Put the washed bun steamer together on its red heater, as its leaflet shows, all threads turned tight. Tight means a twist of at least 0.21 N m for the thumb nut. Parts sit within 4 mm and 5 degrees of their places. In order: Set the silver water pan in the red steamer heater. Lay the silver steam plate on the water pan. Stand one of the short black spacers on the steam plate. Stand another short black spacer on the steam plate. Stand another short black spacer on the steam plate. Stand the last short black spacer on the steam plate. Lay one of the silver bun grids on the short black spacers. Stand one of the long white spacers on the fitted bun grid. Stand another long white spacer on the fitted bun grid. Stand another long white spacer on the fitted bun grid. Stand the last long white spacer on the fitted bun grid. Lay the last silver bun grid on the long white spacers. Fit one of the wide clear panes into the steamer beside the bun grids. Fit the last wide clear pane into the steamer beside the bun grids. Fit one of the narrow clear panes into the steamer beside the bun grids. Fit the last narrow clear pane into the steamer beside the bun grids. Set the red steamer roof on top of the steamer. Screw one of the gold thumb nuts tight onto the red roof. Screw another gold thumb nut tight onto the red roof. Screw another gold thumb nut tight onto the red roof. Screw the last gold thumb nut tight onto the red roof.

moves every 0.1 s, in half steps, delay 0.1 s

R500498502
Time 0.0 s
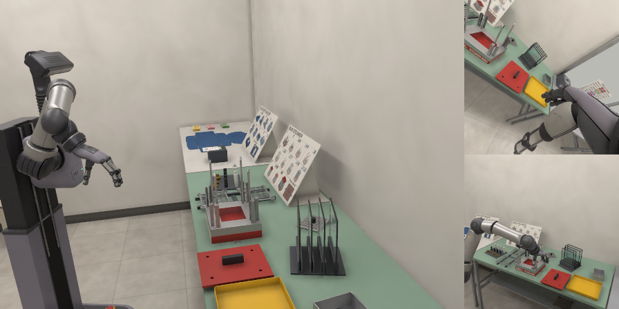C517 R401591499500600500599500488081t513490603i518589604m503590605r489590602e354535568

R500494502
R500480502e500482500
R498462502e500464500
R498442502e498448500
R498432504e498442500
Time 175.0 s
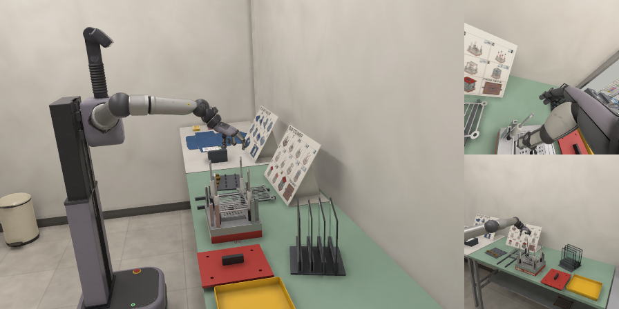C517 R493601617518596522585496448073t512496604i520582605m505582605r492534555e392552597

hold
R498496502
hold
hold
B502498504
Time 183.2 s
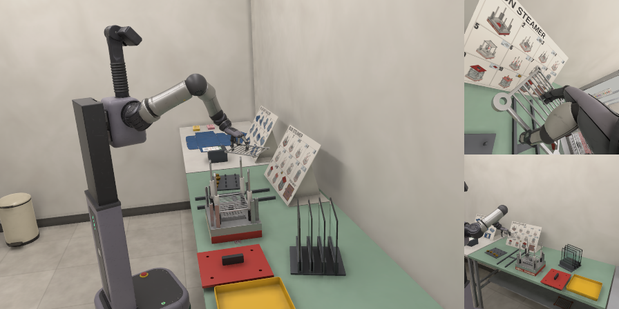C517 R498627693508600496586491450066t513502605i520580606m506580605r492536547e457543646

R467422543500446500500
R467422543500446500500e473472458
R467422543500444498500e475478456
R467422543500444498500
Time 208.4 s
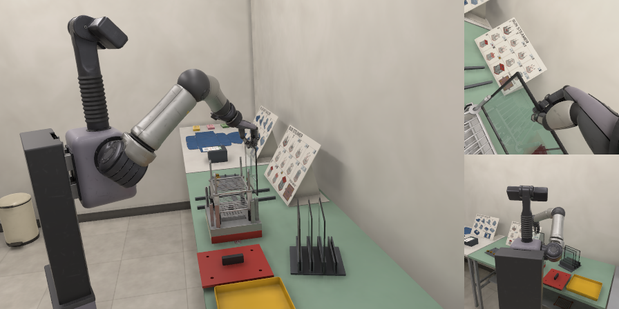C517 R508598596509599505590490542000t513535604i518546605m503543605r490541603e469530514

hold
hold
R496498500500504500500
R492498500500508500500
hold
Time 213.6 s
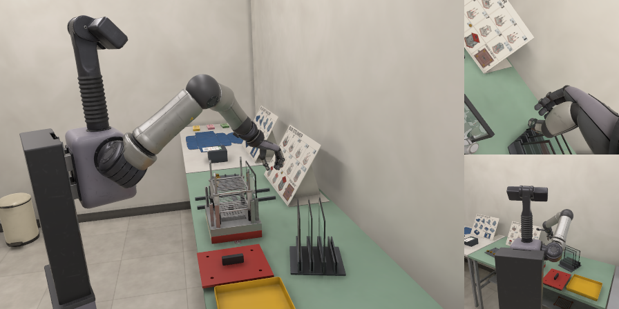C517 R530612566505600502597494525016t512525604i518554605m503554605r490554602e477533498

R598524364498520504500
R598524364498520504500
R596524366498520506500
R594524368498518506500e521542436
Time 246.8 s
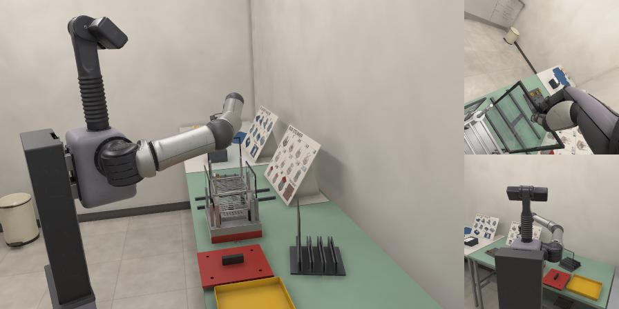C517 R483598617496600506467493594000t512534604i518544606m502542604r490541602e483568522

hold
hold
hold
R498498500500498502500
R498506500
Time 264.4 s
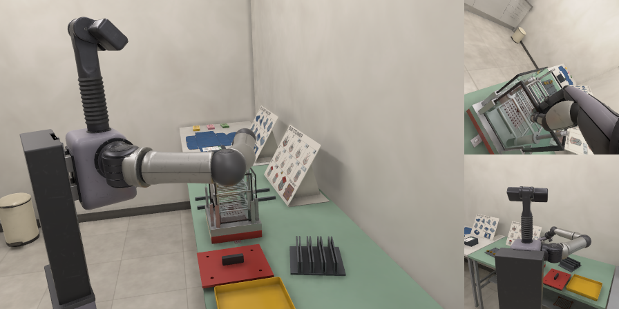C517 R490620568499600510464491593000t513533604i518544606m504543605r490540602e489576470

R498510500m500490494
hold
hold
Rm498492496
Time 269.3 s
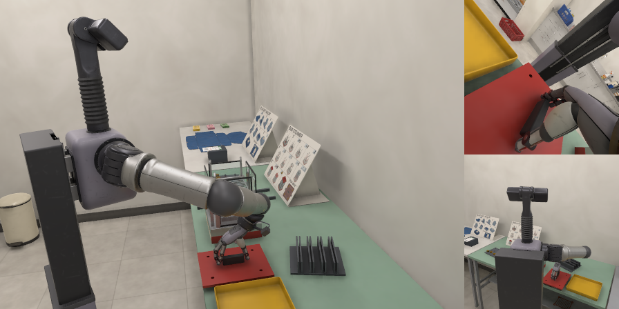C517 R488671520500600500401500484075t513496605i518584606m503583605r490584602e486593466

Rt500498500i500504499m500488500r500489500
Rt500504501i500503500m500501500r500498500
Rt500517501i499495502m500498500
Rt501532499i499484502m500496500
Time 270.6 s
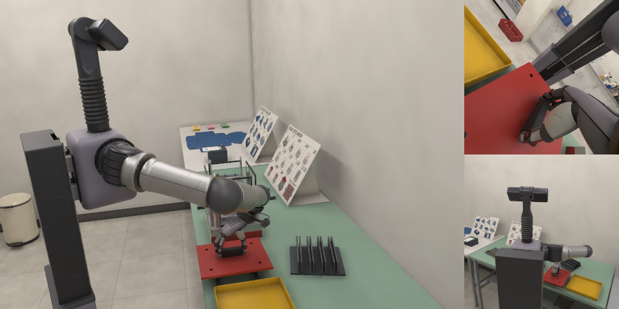C517 R488658520500600500401500485065t513502605i518580606m503580605r489577602e486589463

R496354524500522500500
R496358530500526500500
R497358532500528500500
R497358534500530500500
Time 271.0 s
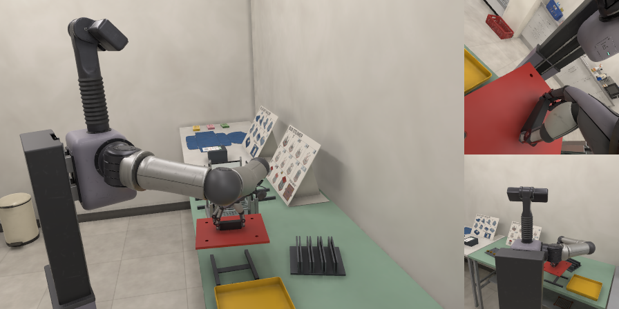C517 R488636524500600500400500498065t513502605i518580606m503580605r489577602e486581460

R497360534500532500500e504460500
R497362538500534500500e502464504
R495366544500536500500
R495378556500540500500
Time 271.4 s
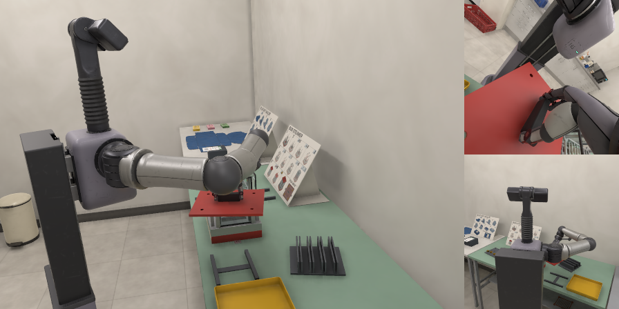C517 R488614530501600500401501516065t513502605i518580606m503580605r489577602e486575461

R495392568500546500500
R497414578500550502500
R495434586500552502500
R495454590500554500500
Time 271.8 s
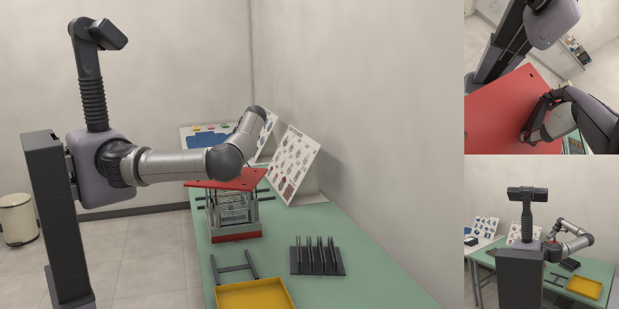C517 R487600542500600500409500541065t513502605i518580606m503580605r489577602e488569466

R496470592502554500500e511488542
R498482594502554500500
R496490596502554500500
R496496598500554500500
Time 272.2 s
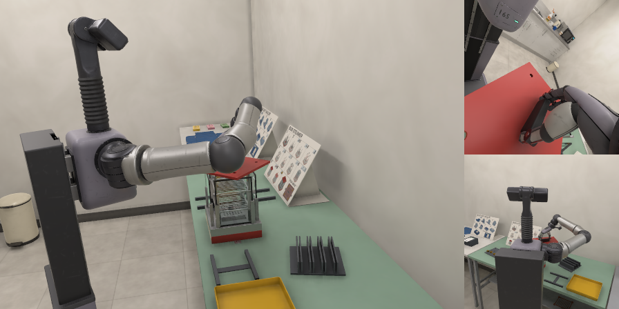C517 R487596556500600500425500566065t513502605i518580606m503580605r489577602e489567473

R496498598500554500500
R496498598502554498500
R496500598502554498500
R496498598502554498500
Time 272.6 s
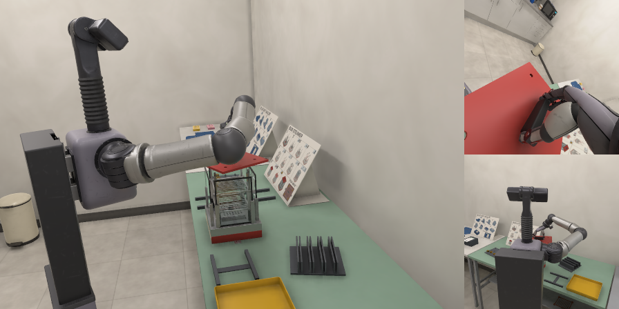C517 R487596572500600500448500585065t513502605i518580606m503580605r489577602e490563481

R496500598502554500500e499480562
R496508594502552500500
R495520586500548500500
R497534564500536498500
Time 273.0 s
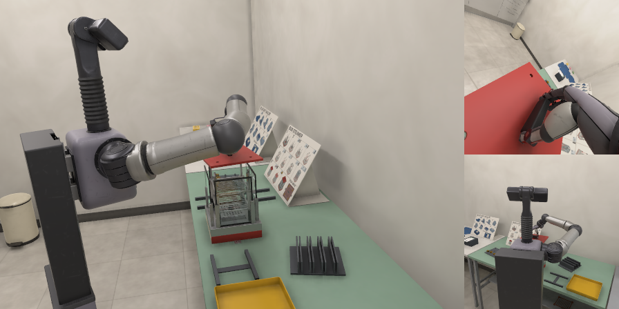C517 R487598587499600500474500597065t513502605i518580606m503580605r489577602e490560491

R497544538500522498500
R498536516
hold
R498506500
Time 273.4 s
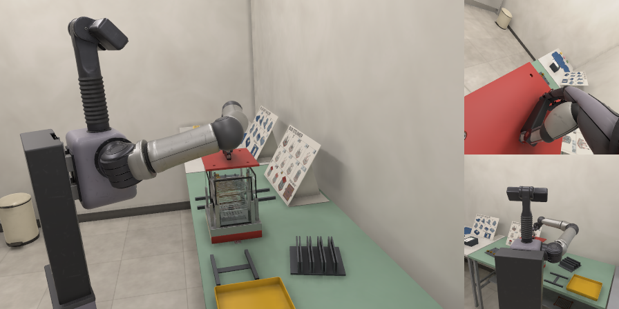C517 R487604592500600500484500599065t513502605i518580606m503580605r489577602e489560495

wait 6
R496496498
hold
hold
hold
hold
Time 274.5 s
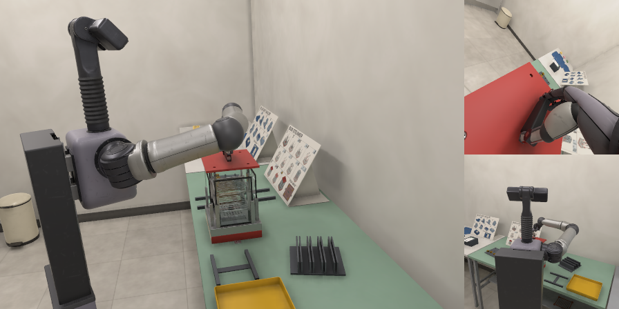C517 R487605592500600500484500599065t513502605i518580606m503580605r489577602e489560495

R496498500502502498500
R496504502
R496508500
R496510500500502498500
R496510500
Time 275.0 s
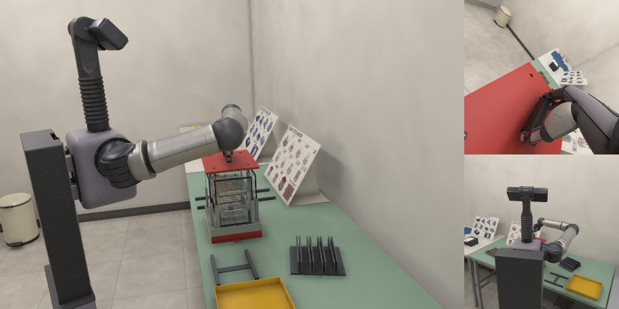C517 R487606592501600501485499599065t513502605i518580606m503580605r489577602e490561495

R496510500
R496510500
R496510500
hold
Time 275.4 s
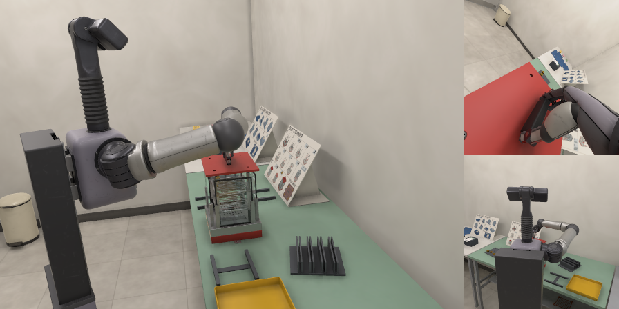C517 R486608592501600501485500599065t513502605i518580606m503580605r489577602e490561495

hold
hold
hold
R498506500
R498514500
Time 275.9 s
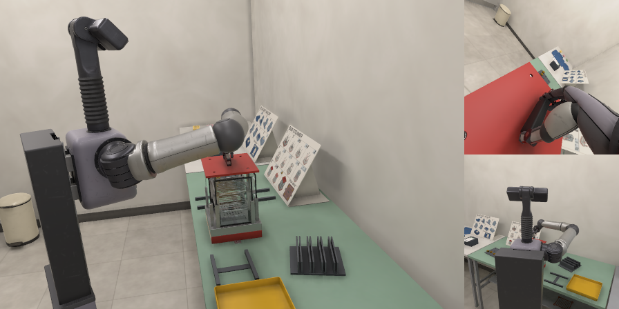C517 R486609592501600501485500599065t513502605i518580606m503580605r489577602e490561495

R498520500e502514502
R496518500e502514502
R496512500
hold
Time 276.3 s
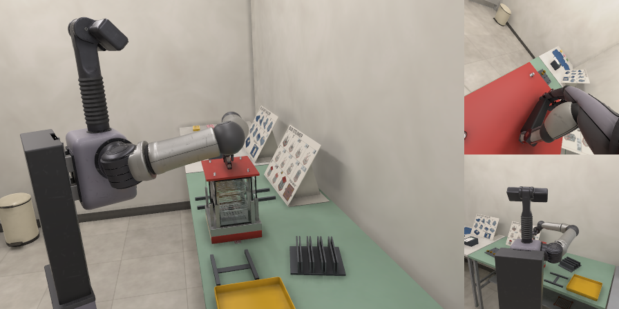C517 R487613592501600501485500599065t513502605i518580606m503580605r489577602e490563495

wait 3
Rt500513500i500493501m500495500
Rt501500500i500500501m500500501
Rt500499500i500502500m500502500r500502500
Rt500498500i500502500m500503500r500503500
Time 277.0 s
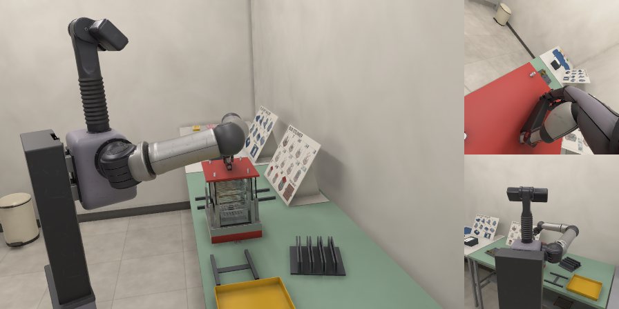C517 R486613592501600501485500599069t513500605i518583606m503581606r489577602e490564495

Rt500497501i500502500m500504500r500505500
R498494500
R498472500i500501500m500502500
R498446500
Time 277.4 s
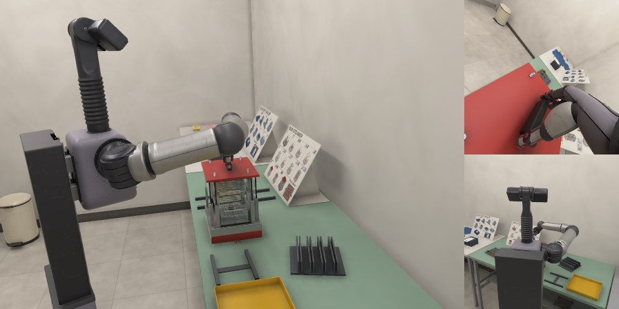C517 R486612592501600501485500599075t513496605i518585606m503584606r489581603e490564495

R496428500
R496426500t500498500i500499500m500502500r500504500
R496446500t500497499i499500500r500505500
Rt500497499
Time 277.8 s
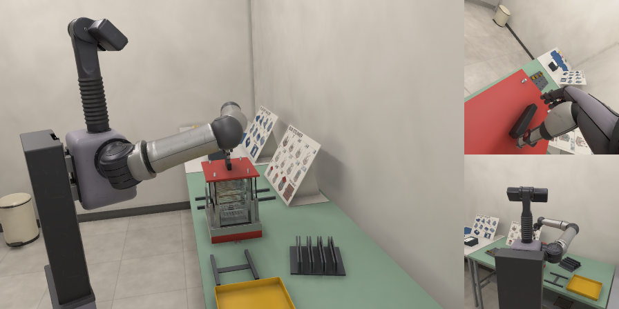C517 R486601592501600501485500599077t513496605i518584606m503586606r489585603e489558495

Rt500497499i500502499
hold
hold
hold
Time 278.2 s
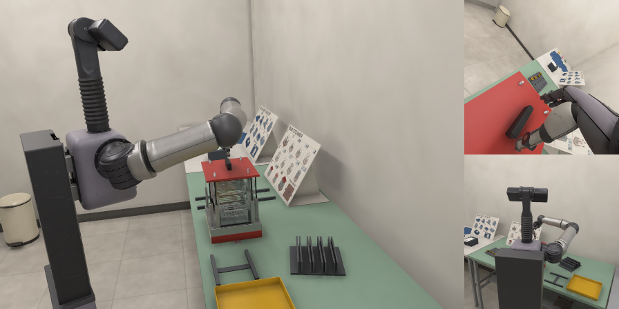C517 R486600592501600501485500599079t513493604i517583606m503586606r489587603e489558495

B500502500
B501506498
R496498502 B502513496
B502520493
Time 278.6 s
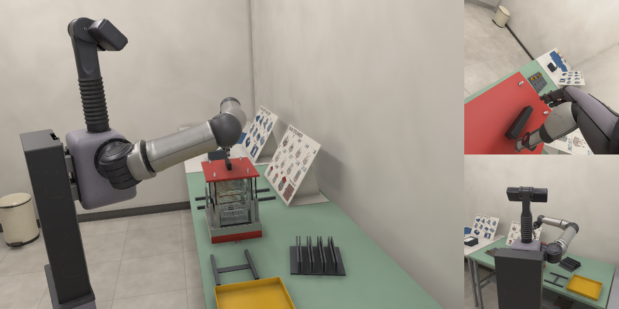C517 R486600593501600501486499599079t513493604i518583606m503586606r489587603e488558497

B503527491
B504533489
B504539488
B505544486
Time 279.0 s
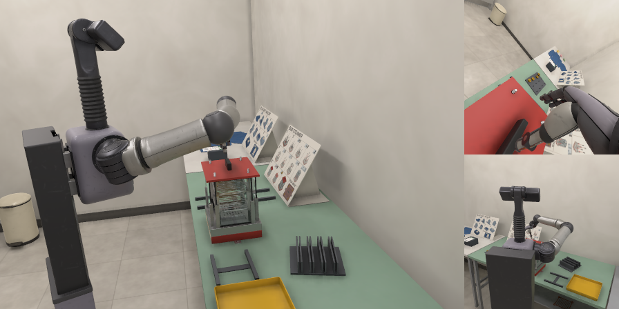C517 R483600603501600501489499599079t513493604i518583606m503586606r489587603e481558506

B506549484
B507554482
B507559480
B507563479
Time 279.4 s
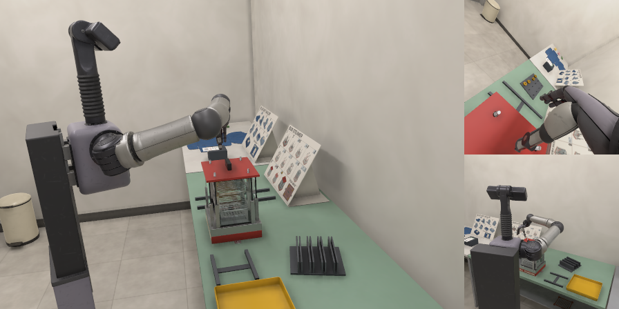C517 R478600619501600501494499600079t513493604i518583606m503586606r489587603e472558522

B508566478
B509568478
B509570477
B509571476
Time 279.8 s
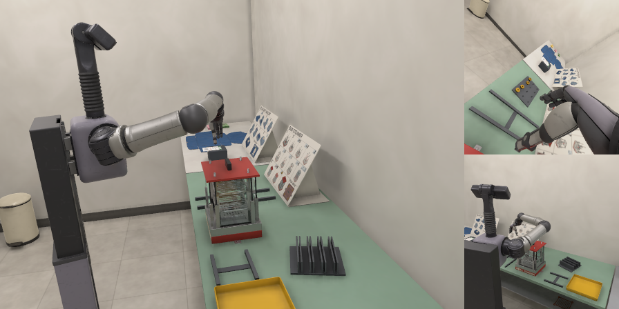C517 R474600640501600500501500600079t513493604i518583606m503586606r489587603e461558544

B509572476
B509573476
B509573476
B509571476
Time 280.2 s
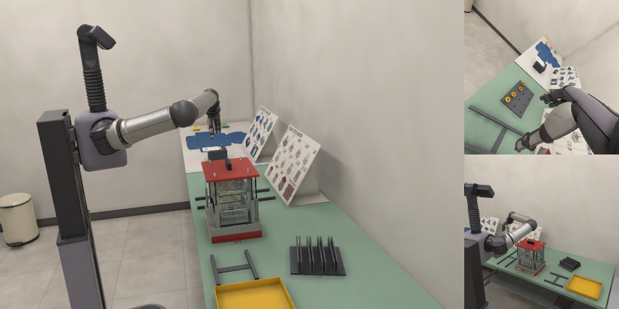C517 R470600662501600500508500600079t513493604i518583606m503586606r489587603e451558568

B509569477
B508567478
B508564479
B507560480
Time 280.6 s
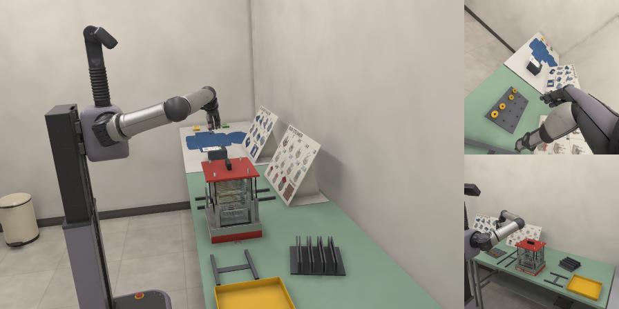C517 R469600684501600500515500599079t513493604i518583606m503586606r489587603e443558590

B507556482
B506551483
B506546485
B505541487
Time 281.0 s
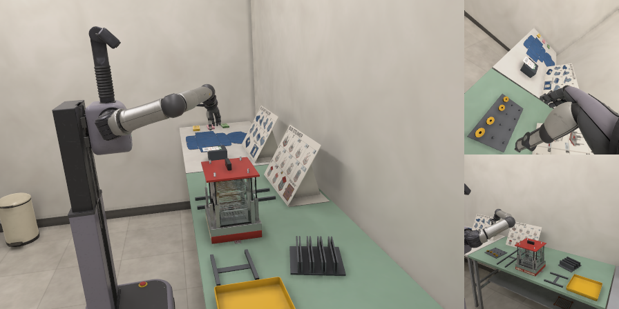C517 R469600700501600500520500598079t513493604i518583606m503586606r489587603e438558608

B504535488
B503529490
B502522493
B501516495
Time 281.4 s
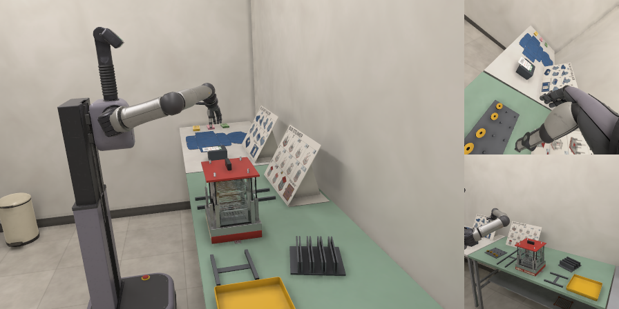C517 R469600710501600500523500597079t513493604i518583606m503586606r489587603e436558619

B501509497
hold
hold
hold
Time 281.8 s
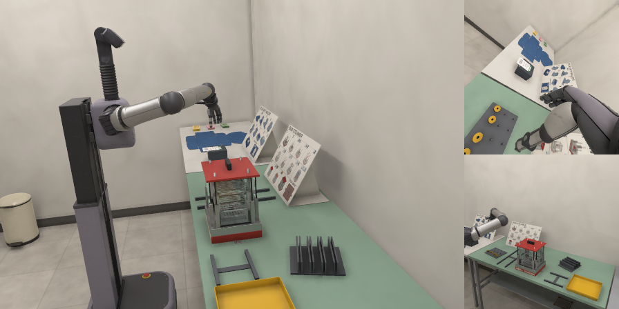C517 R469600712501600500523500597079t513493604i518583606m503586606r489587603e435558620

hold
hold
hold
hold
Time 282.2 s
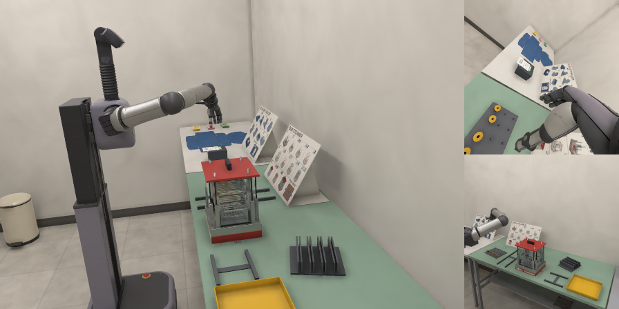C517 R469600711501600500523500597079t513493604i518583606m503586606r489587603e435558620

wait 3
R496524510500506500500t500502500i500503499r500499500
R494554520500516500500t500512500i500495499m500491499r500491500
R493594534500526500500t500514500i500493499m500490499r500489500
R491622546500534500500t499512500m500489500r500489500e515518542
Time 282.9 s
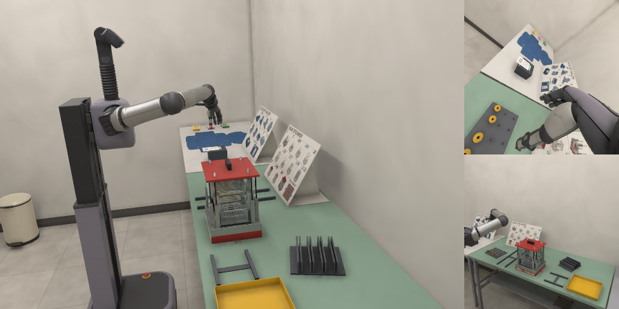C517 R469605713501600500528500596069t513499604i517580607m503582605r489582603e436558622

R491640552500538500500i500492499m500495500r500495500e519528558
R489648554500540500500i500496500m500495500r500496500e519534568
R489650554502540500500t500502500i500499500m500499500r500496500e519548578
R489650554502542500500t501508500i500499500m500498500e517566582
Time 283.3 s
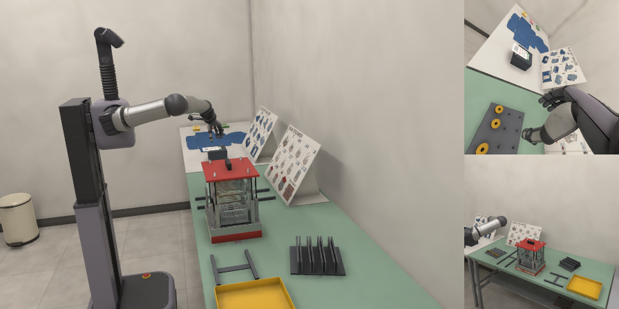C517 R468624719501600499545500589053t512508604i517572605m503574605r489574603e438561629

R489650554502542500500t500501500i500498500m500497500e513586586
R489648554502542500500t500505500i500496500m500498500
R491636546502536500500t500497500i500499500m500498500
R491620538502528500500t500497500
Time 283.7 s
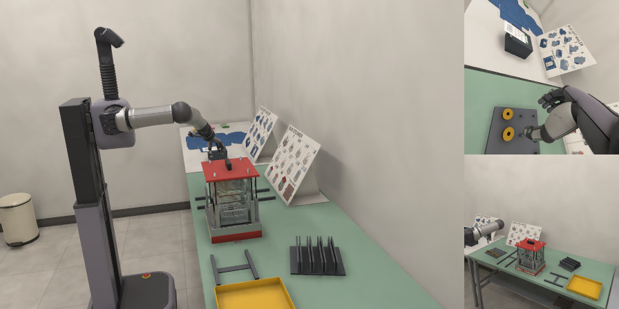C517 R467651729500600499566500575046t513512604i517570605m503571605r489571603e440577645

R494600524
R496578512500510498500
R498550506
hold
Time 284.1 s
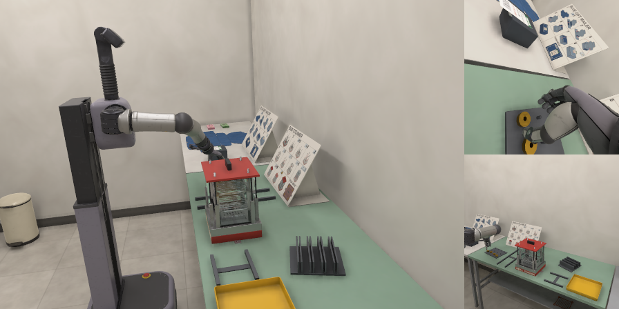C517 R466667733500600500573500568049t512509604i517570605m503571605r489571603e439587651

hold
R498502500500500500500
hold
hold
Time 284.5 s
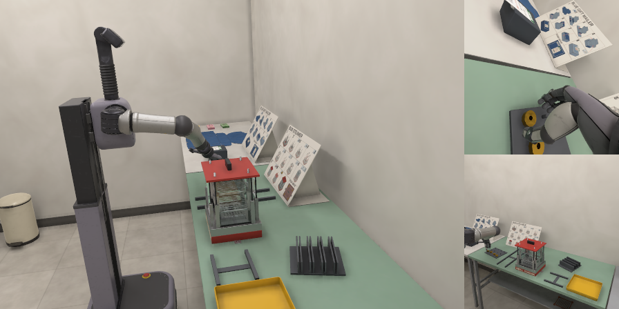C517 R466669733500600500573500568049t512509604i517570605m503571605r489571603e438588652

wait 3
R500498500
hold
hold
R500520498t500509500i500492500m500492500r500492500
R500538498t500512500i500488500m500488500r500488500
R498538498t500512500i500488500m500488500r500488499
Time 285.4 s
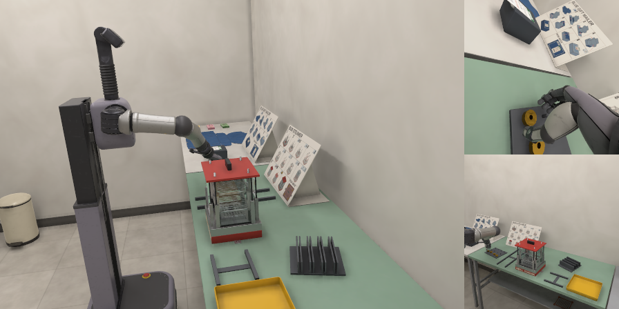C517 R466671732500600500573500568037t512515604i517564605m503564605r489565603e438589652

Rt500511500i500488500m500488500r500488499
Rt500508500i500495500m500495500r500494500
Rt500497500i501500500m500495500r500495500
Rt501505499i500495499m500498499r500496500
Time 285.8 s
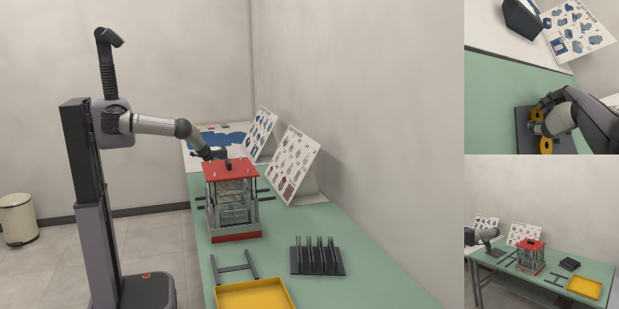C517 R466674732500600500573500568023t512521605i518557606m503556606r489554602e438591653

R498502500t502516495i500489497m500495498
Rt502525491i499485495m500494497
R498496500t501520494i499489497m501495498
R498472500t501520493i499487496m501493497r500498500
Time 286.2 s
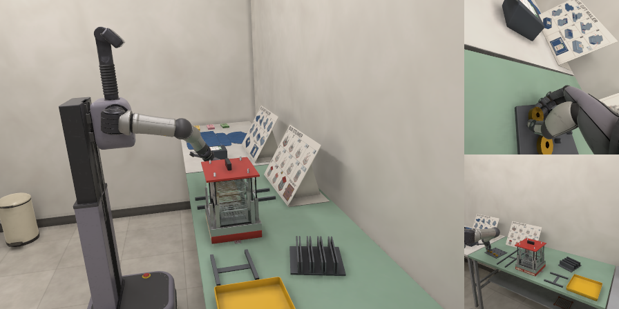C517 R466674732500600500573500568020t513523604i518555605m503556605r489551602e438591653

R500442498e510468480
R502406490t502521493m500492497
R506382474i499486495
R515386438500496500500t502523492i499485495m500491497
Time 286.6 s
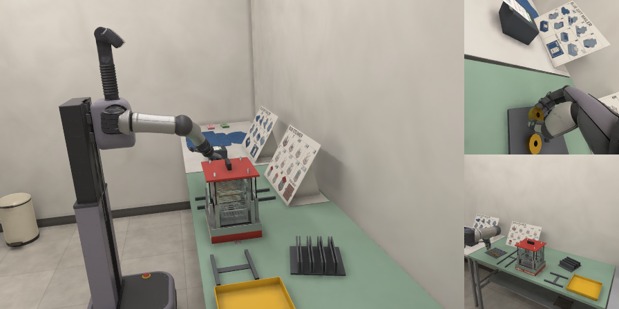C517 R467663731500600500573500568020t513523604i518556605m503556605r489549602e439584649

R524402402500492500500t502525491i499483495
R532420373500490500500t503527489i499483494m501490496
R536428361500490500500e484436368
R536432357500490500500e472442368
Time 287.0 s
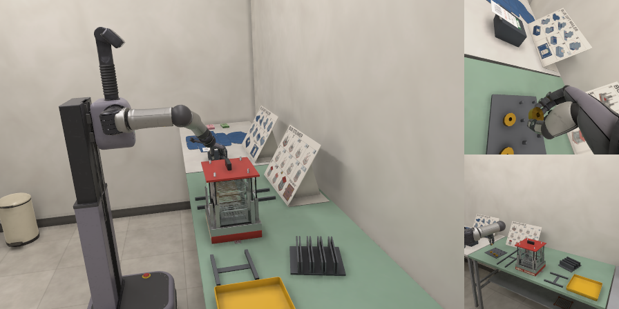C517 R472648714501600500570499571020t513523604i517555606m503556605r489549602e440571631

R536432357500490502500e462448375
R536432359500490502500e454452383
R536432359500490500500e446462387
R538432359500490500500t502526490e442478393
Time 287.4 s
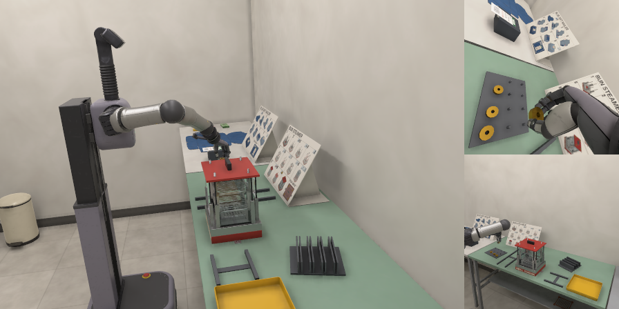C517 R478638691500600500566500575019t513523604i517556606m503556605r489549602e433563611

R536432359500490500500e438490399
R538432359500490500500e436502407
R536432359500488500500e439512417
R536432361500488500500e443518429
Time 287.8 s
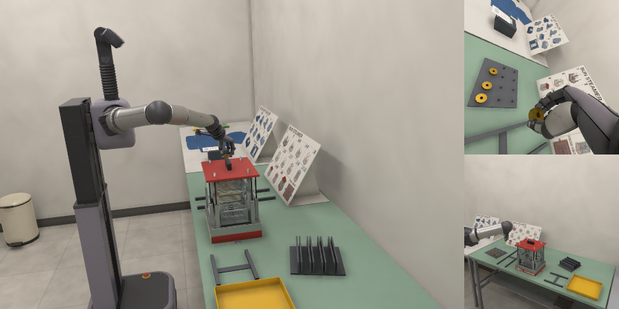C517 R484629671500600500563500578020t513523604i517555606m503556605r489549602e426562599

R536432359500488500500e447516441
R536432359500488500500e455512455
R536432359500488500500e465510467
R536432359500488500500e478508478
